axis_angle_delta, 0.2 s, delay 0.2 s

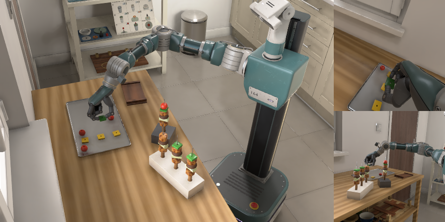R 619 -425 859, 15 31 -94, 89 -45 0, 13, tips 18 27 107, 17 65 108, 6 44 68, -10 41 60, -22 40 55. Base. Camera 1335 469 1820, -61 -48 -63, -63 78 2

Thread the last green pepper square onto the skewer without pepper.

position: -1.6 9.5 4.7; rotation: 0.06 0.04 1.00 6.3; gripper: 0.9; thumb: 0.0 0.2 -0.1; index: 0.1 -0.4 -0.1; middle: 0.0 0.0 0.0; ring: 0.0 0.0 -0.1; little: 0.0 0.0 -0.1
